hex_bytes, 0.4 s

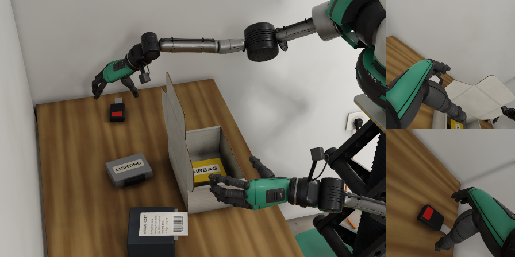R -249 1053 1537, -7 96 25, -99 -5 -9, 96, tips 15 -14 122, 21 108 123, 4 108 125, -12 109 120, -28 105 102. L 82 904 1017, -60 13 79, 80 3 60, 96, tips 15 12 123, 21 -106 124, 4 -106 125, -13 -107 122, -28 -104 102. Base. Camera 1133, -1 61 79, 100 1 0

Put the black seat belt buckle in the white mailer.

8828049998008008003248028878097FF77780880176480080174A8048007C5821800800800800800800000800800800800800800800800800800800800800800800800800800
